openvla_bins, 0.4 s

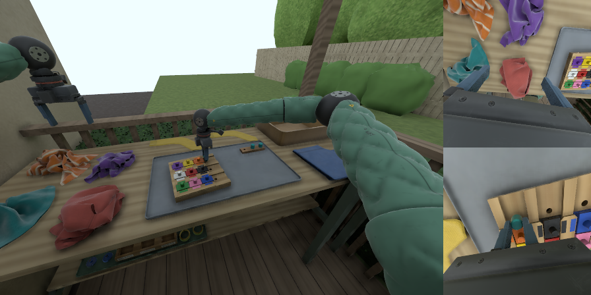R -85 44 782, 0 85 53, 38 49 -78, 23. L -552 -97 543, 0 85 53, 99 -8 14, 110. Camera 1314, 0 -85 -53

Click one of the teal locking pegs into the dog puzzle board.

128 135 133 128 128 128 1 128 128 128 128 128 128 255
